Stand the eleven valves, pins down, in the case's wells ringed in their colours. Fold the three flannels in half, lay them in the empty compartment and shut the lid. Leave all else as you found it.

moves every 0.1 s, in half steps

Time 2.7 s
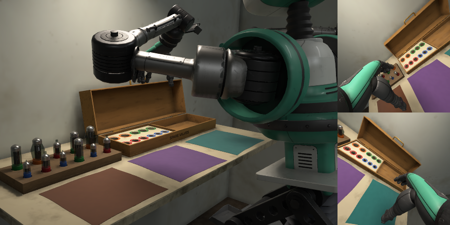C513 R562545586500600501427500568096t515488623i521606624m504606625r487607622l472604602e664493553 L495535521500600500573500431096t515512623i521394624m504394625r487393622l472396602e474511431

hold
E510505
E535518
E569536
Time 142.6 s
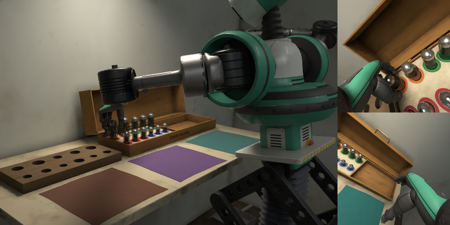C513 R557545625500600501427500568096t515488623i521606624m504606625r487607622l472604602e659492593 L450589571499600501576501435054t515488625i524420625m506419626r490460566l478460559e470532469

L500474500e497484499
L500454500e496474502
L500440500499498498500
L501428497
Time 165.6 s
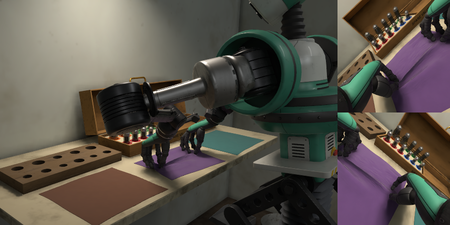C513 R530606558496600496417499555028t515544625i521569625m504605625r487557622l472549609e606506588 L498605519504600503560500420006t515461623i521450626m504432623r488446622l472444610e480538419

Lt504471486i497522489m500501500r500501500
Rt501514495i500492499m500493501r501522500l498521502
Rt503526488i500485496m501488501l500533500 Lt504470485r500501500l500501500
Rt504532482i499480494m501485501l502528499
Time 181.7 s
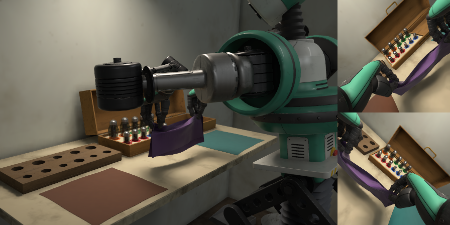C513 R531570557500600500417501555000t517541623i524555625m504556625r487549622l472551609e619488585 L497571519504600503560500420002t514458622i522449626m504434623r488448622l472446609e478525418

hold
hold
hold
hold
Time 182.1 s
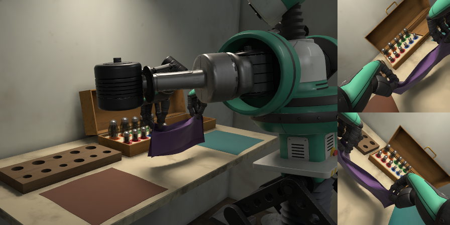C513 R531571557500600500416501555000t517541623i524555625m504556625r487549622l472551609e618488585 L497570519504600503560500420002t514458622i522449626m504434623r488448622l472446609e478525418

hold
hold
hold
hold
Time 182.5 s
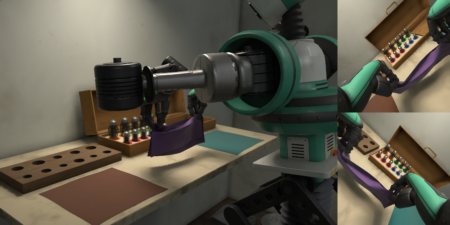C513 R531571557500600500416501555000t517541623i524555625m504556625r487549622l472551609e618488585 L497571519504600503560500420002t514458622i522449626m504434623r488448622l472446609e478525418

hold
hold
hold
hold
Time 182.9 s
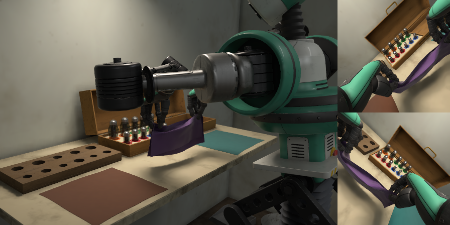C513 R531571557500600500416501555000t517541623i524555625m504556625r487549622l472551609e618488585 L497571519504600503560500420002t514458622i522449626m504434623r488448622l472446609e478525418

hold
hold
hold
hold
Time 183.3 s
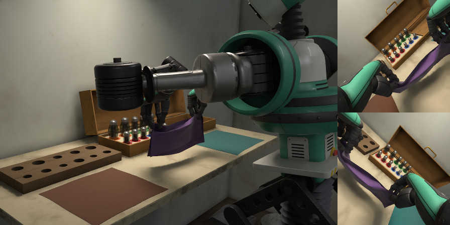C513 R531571557500600500416501555000t517541623i524555625m504556625r487549622l472551609e618488585 L497571519504600503560500420002t514458622i522449626m504434623r488448622l472446609e478525418

hold
B500499500
B504493500
B511483500
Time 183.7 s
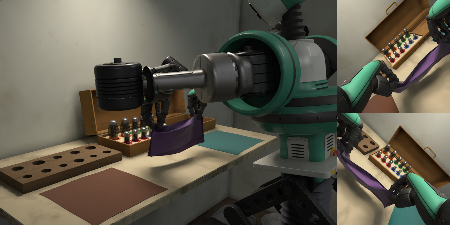C513 R531570558500600500417500555000t517541623i524555625m504556625r487549622l472551609e619488586 L497570520504600503560500420002t514458622i522449626m504434623r488448622l472446609e479525419

L502500506 B518470500
B524459500
B529451500
B532448500
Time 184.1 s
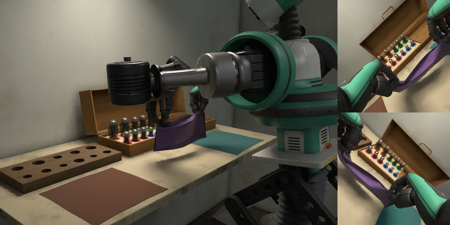C513 R535571576500600500417501555000t517541623i524555625m504556625r487549622l472551609e622488603 L501571538504600503560500420002t513458622i522449626m504434623r488448622l472446609e482525436

B531447500
B529450500
B526457500
B521466499
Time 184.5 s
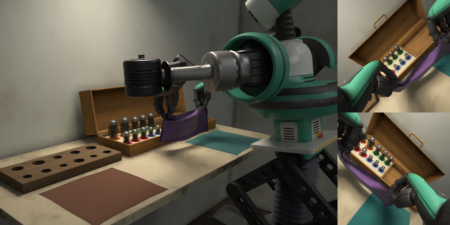C513 R540571600500600499416501555000t517541623i524555625m504556625r487549622l472551609e628488627 L507571562504600503560500420002t513458622i522449626m504434623r488448622l472446609e487525460

B514477499
B506489500
hold
hold
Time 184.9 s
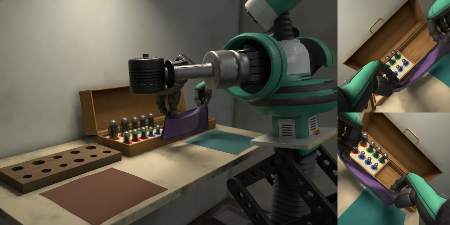C513 R542571608500600499417501555000t517541623i524555625m504556625r487549622l472551609e629488634 L508571570504600503560500420002t513458622i522449626m504434623r488448622l472446609e489525468

hold
hold
hold
E499501
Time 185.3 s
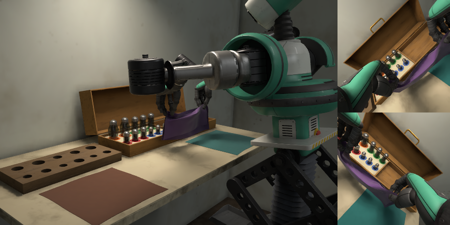C513 R542571607500600500417501555000t517541623i524555625m504556625r487549622l472551609e629488634 L508571569504600503560500420002t513458622i522449626m504434623r488448622l472446609e489525467

E484501
E455500
E422500
E399500
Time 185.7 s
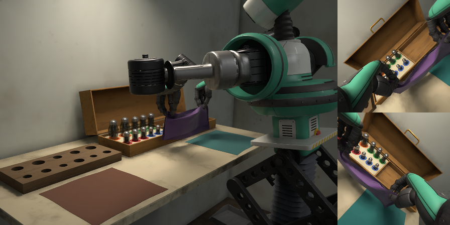C513 R541571607500600500417501555000t517541623i524555625m504556625r487549622l472551609e629488634 L508571569504600503560500420002t513458622i522449626m504434623r488448622l472446609e489525467

E396500
E414500
hold
hold
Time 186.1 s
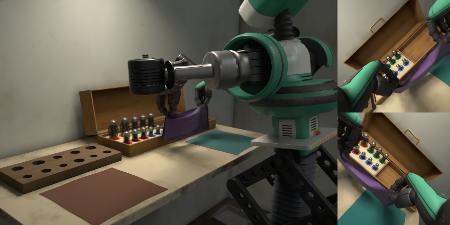C513 R541571607500600500417501555000t517541623i524555625m504556625r487549622l472551609e629488634 L508571569504600503560500420002t513458622i522449626m504434623r488448622l472446609e489525467

hold
hold
hold
hold
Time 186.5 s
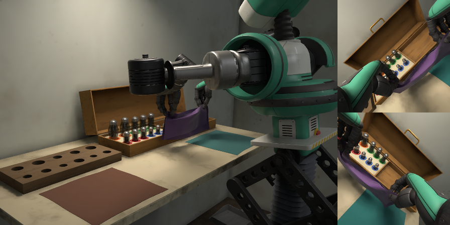C513 R542571607500600500417501555000t517541623i524555625m504556625r487549622l472551609e629488634 L508571569504600503560500420002t513458622i522449626m504434623r488448622l472446609e489525467

hold
hold
R506500509 L506500509
R510500520 L513500519
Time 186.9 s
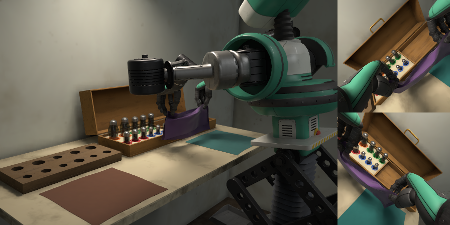C513 R542571608500600500417501555000t517541623i524555625m504556625r487549622l472551609e630488634 L508571570504600503560500420002t513458622i522449626m504434623r488448622l472446609e489525468

R520500534500498500500 L522500531500498500500
R526500546 L527500541
R530500551500498500500 L532500548500498500500
R529500553500496500500 L534500549500498500500
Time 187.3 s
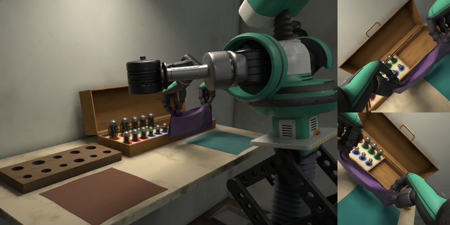C513 R548571617501600500416501554000t517541623i524555625m504556625r487549622l472551609e640491635 L514571579504600503561500420002t513458622i522449626m504434623r488448622l472446609e487527480

R529500553 L532500548
R529500553502498501500 L532500548500498500500e500500569
R530500551 L534500549500496500500e503496571
R529500553500498500500 L533500550
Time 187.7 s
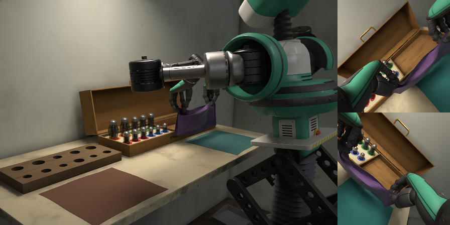C513 R554571628500600500415500552000t517541623i524555625m504556625r487549622l472551609e653496635 L521571589504600503562499422002t513458622i522449626m504434623r488448622l472446609e487527494

R529500553500498500500 L534500549502498501500
R529500553502498501500 L532500548502498501500
R528500550502498501500 L532500545
R526500546500498500500 L527500541500498500500
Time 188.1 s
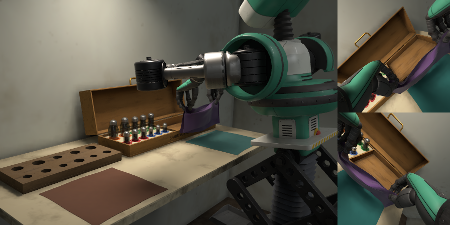C513 R560572639500600500414500551000t517541623i524555625m504556625r487549622l472551609e663503634 L528571599504600503563500422002t513458622i522449626m504434623r488448622l472446609e489529508

R520500534500498500500 L520500531
R511500523 L513500519
R505500511 L506500509
hold
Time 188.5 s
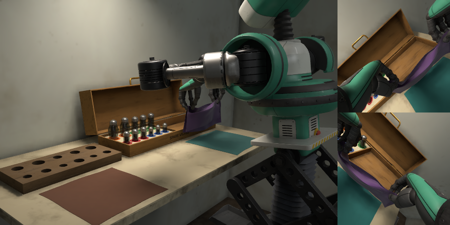C513 R563572643500600500414500550000t517541623i524555625m504556625r487549622l472551609e667506632 L530571603504600503564500423002t513458622i522449626m504434623r488448622l472446609e492529514

hold
hold
hold
R501498498
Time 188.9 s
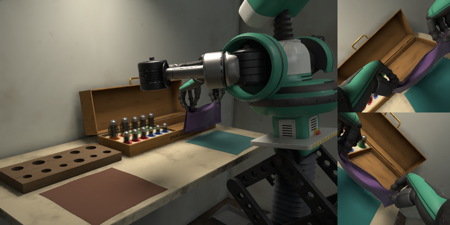C513 R563572643500600500414500550000t517541623i524555625m504556625r487549622l472551609e667506632 L530571603504600503564500423002t513458622i522449626m504434623r488448622l472446609e492529514

R500498497 L500498497
R500498497
hold
hold
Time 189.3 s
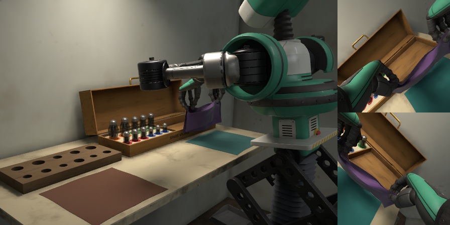C513 R563572643500600500414500550000t517541623i524555625m504556625r487549622l472551609e667506632 L530571602504600503564500423002t513458622i522449626m504434623r488448622l472446609e491529513

hold
hold
hold
hold
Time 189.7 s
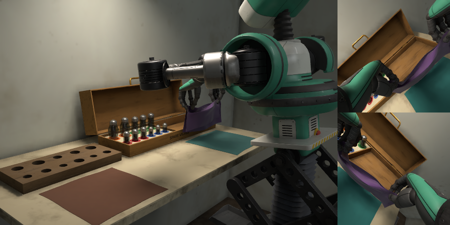C513 R563572643500600500414500550000t517541623i524555625m504556625r487549622l472551609e667506632 L530571602504600503564500423002t513458622i522449626m504434623r488448622l472446609e491529513

hold
hold
hold
R494506505e492502504 L494506505
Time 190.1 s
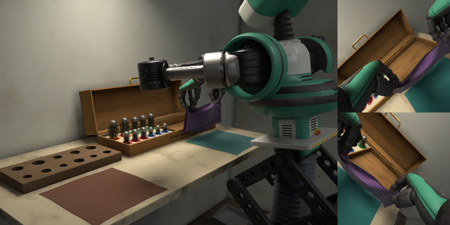C513 R563572643500600500414500550000t517541623i524555625m504556625r487549622l472551609e667506632 L530571602504600503564500423002t513458622i522449626m504434623r488448622l472446609e491529513

R485512511 L485512511
R478518517 L478518517
R476518520 L476520520e502502501
R475520521 L476520520e502500504
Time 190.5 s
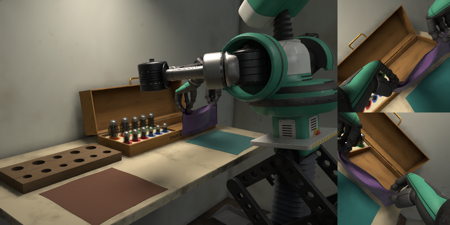C513 R558576647500600500414500550000t517541623i524555625m504556625r487549622l472551609e662504634 L526575606504600503564500423002t513458622i522449626m504434623r488448622l472446609e492530514

R475518521 L476518520
R476520520 L476520520
R476520520 L475520521
R476520520 L474520519
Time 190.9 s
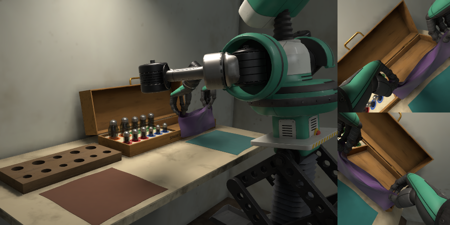C513 R553580651500600500414500550000t517541623i524555625m504556625r487549622l472551609e654501636 L520579611504600503564500423002t513458622i522449626m504434623r488448622l472446609e492531514

R476518520 L474518519
R476518520 L474518519
R475518521 L475518521
R475518521 L475518521
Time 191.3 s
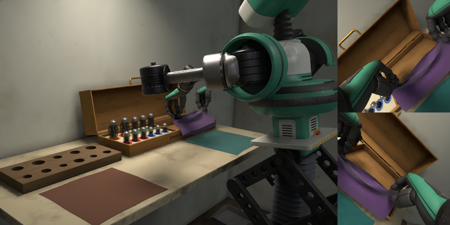C513 R548584656500600500414500550000t517541623i524555625m504556625r487549622l472551609e647500638 L515583615504600503564500423002t513458622i522449626m504434623r488448622l472446609e493533516

R475518521 L476518520
R473516520 L476518520
R475516521 L474518519
R476516520 L473518520e505500511
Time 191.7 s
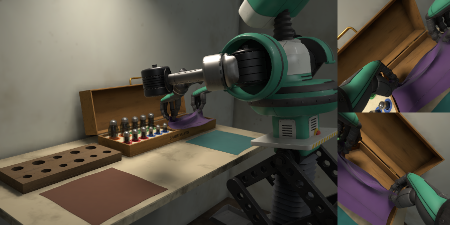C513 R542588660500600500414500550000t517541623i524555625m504556625r487549622l472551609e639501639 L510587619504600503564500423002t513458622i522449626m504434623r488448622l472446609e494535517

R475516521 L475516521
R473516520 L475514521
R475516521 L475516521
R475516521 L475516521
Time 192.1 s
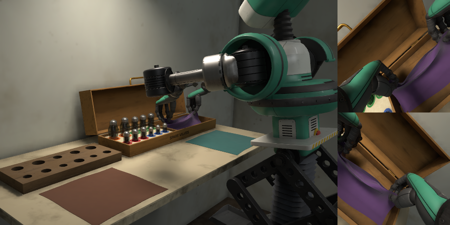C513 R537592665500600500413500550000t517541623i524555625m504556625r487549622l472551609e632502639 L504591624504600503564500423002t513458622i522449626m504434623r488448622l472446609e496535520

R475516521 L475516521
R473516520 L474518519
R475516521 L476518520
R478516517499500502500 L478516517
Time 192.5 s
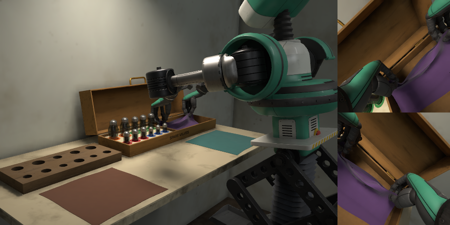C513 R532595669500600500414500550000t517541623i524555625m504556625r487549622l472551609e625505639 L499595629504600503564500423002t513458622i522449626m504434623r488448622l472446609e498537523

R484512513 L484512513
R491506509 L491506506
hold
hold
hold
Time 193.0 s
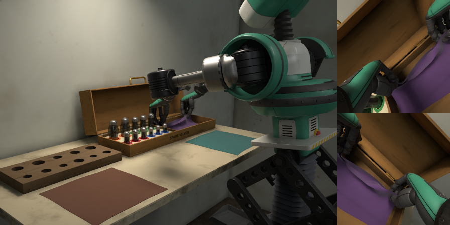C513 R530597671500600500413500550000t517541623i524555625m504556625r487549622l472551609e622507639 L498596630504600504564500423002t513458622i522449626m504435623r488448622l472446609e499538524

hold
hold
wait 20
Rt501522490i497487495m500493497r500502500l500502500 Lt505477489i497520491r500499500l500499500
Rt499506496i498499498m500502498r500508500l499510501 Lt503493497i498504497m500497501r500492500l500493500
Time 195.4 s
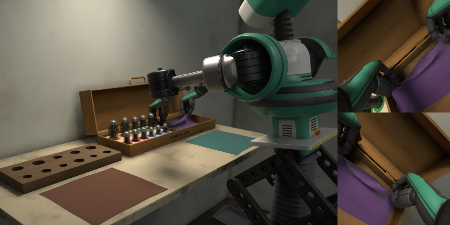C513 R530597671500600500413500550000t517540623i523555625m504556625r487550622l472552609e622507639 L498596630504600504564500423002t513458622i521448626m504435623r488448622l472445609e499538524

Rt498488500i499511500m500512500r499520501l499517501 Lt502512502i499487500m500495502r500483501l499486500
Rt498482501i499516500m500515500r500516500l500516500 Lt502520502i500481499m500494502r500482500l499486500
Rt499480502i499515501m500513501r501508499 Lt503523503i500480499m500493502r500489499l499488500
Rt500490501i499507500r501507499l501508499 Lt501512501i500489499m500493502r500495499l501492500
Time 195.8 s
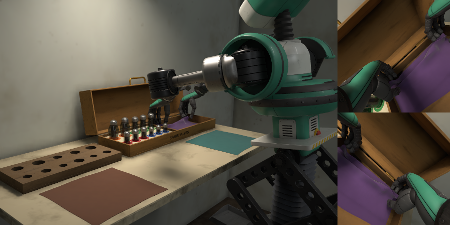C513 R530596671500600500413500550032t515523624i521571626m504569625r487567621l472570609e622507639 L498595630504600504564500423033t515477624i521429625m504431624r487429622l471429610e499538524

Lt500503500i500497500m500494502
Rm500503500r500504500
Rm500503500 Lm500495501
Li500501500
Rm500502501 Lm499496501
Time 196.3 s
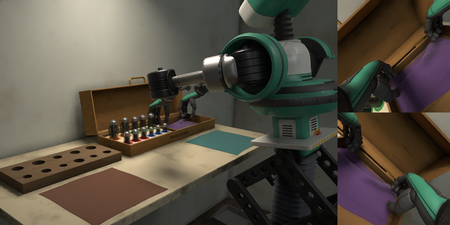C513 R530596671500600500414500550035t515522624i521571625m504572625r487572621l472574609e622507639 L498595630504600504564501423035t515478624i521428625m504428626r487428622l472426610e499538524

hold
hold
R500492500 L500494500
R500480500 L500482500
R500470500m500499500 L500470500m501500500
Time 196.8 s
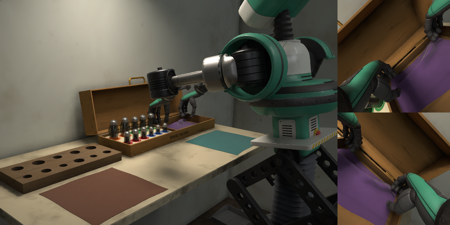C513 R530595671500600500414500550035t515522624i521571625m504573626r487572621l472574609e623506639 L498594630504600504564500423036t515478624i521429625m503425626r487428622l472426610e498537524

R502466497m500498500 L501466498m501503499e494478501
R507464493 L506464495
R511464491 L511462491
R518464486 L518464486
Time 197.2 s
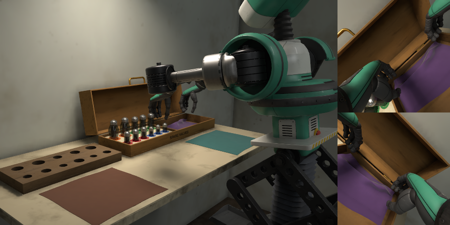C513 R531587670500600500413500550034t515522624i521571625m504571626r487572621l472574609e626503639 L499587629504600504564500423035t515478624i521429625m504428625r487428622l472426610e497533523

R522464483 L522464483
R519472484 L518470486
R513482489 L513480489
R506492495 L506492495
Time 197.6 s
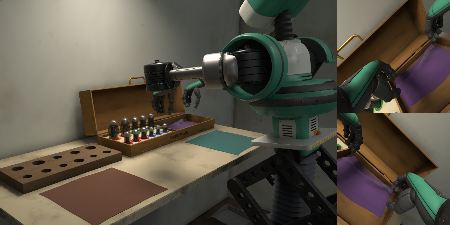C513 R535582667499600500414500550034t515522624i521571625m504571626r487572621l472574609e632499639 L502581626504600504564500423035t515478624i521429625m504428625r487428622l472426610e495531521

hold
hold
B498501500
B490501500
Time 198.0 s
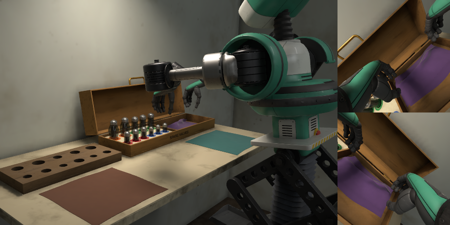C513 R535582666500600499413500550034t515522624i521571625m504571626r487572621l472574609e632499638 L502581626504600503564500423035t515478624i521429625m504428625r487428622l472426610e495531521

B475500500
R503494495 B461500500
R510490493502500501500 B454500500
B457500500
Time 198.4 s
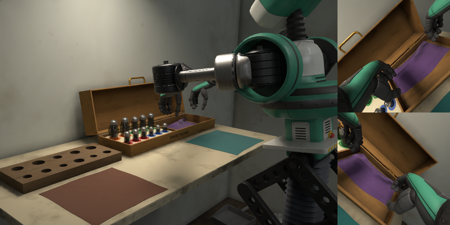C513 R545581657500600499413500550034t515522624i521571625m504571626r487572621l472574609e642499629 L513581616504600503564500423035t515478624i521429625m504428625r487428622l472426610e505531512

B470500500
B487500500
hold
hold
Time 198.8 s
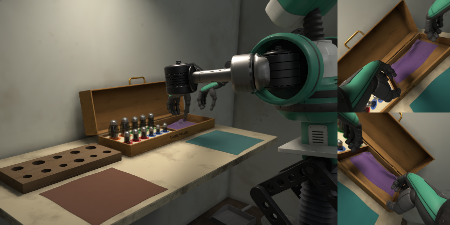C513 R551581651500600500413500550034t515522624i521571625m504571626r487572621l472574609e648499623 L519580610504600504564500423035t515478624i521429625m504428625r487428622l472426610e512531506

hold
R503492495
hold
hold
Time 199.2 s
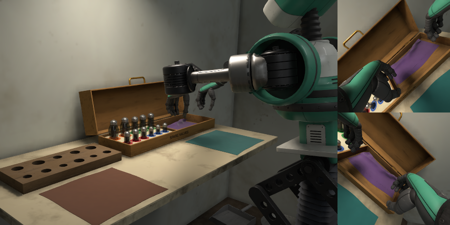C513 R551581651500600500413500550034t515522624i521571625m504571626r487572621l472574609e648499623 L519580610504600504564500423035t515478624i521429625m504428625r487428622l472426610e511531506

hold
hold
hold
R502498497i500501500m500501499r500501500l500501500 L502498497t500501500i500499500m500499500r500498500l500499500
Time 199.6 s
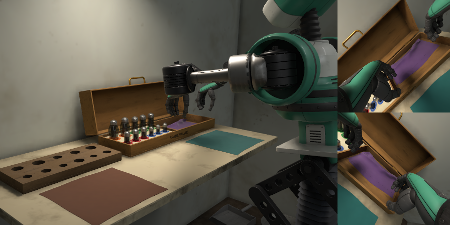C513 R551581651500600500413500550034t515522624i521571625m504571626r487572621l472574609e648499623 L518581611504600503564500423035t515478624i521429625m504428625r487428622l472426610e511531506

R509498491t500494500i500507500m500506499r500507500l500506500 L510498493t500507500i500493500m500493500r500493500l500493500
R518500486t500488500i500512500m500512500r500512500l501509500 L518500486t500512500i500488500m500488500r500488500l501491500
R532500476t500486500i500514500m500514500r500514500l501512500 L533500474499498502500t500514500i500486500m500486500r500487500l500486499
R543502464500498500500t500490500 L546502464498498503500r500491500
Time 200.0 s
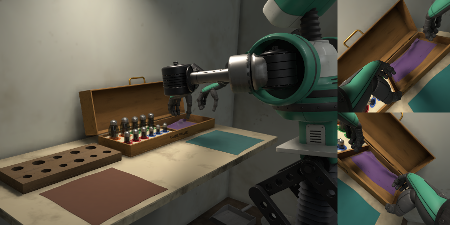C513 R554581648500600500413500550056t515512624i521583625m504582625r487583622l473584609e652498623 L522581608504600503564500423057t515489624i521417625m504417625r487417622l473415610e511532505

R555502453m500505500 L561500455498498503500
R564502448500498500500 L569502448496498502500m500499500e494498488
R569504444500496500500l500501500 L573504446496496502500e496498492
R567510444 L570508447e500504497
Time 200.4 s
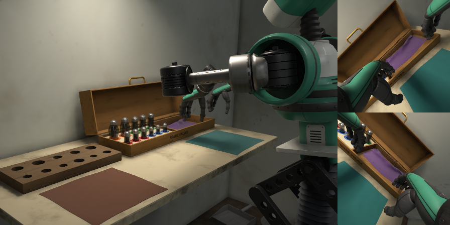C513 R567582638499600500413499549066t515507624i521587625m504587625r487588621l473588609e666500622 L535581597501600502566500425066t515494624i521413625m504413625r487413622l472410609e509532502

R556518449l500501500 L564520452496498502500e501510498
R547528458 L552528458
R539536466 L542536466
R534542470 L536542469
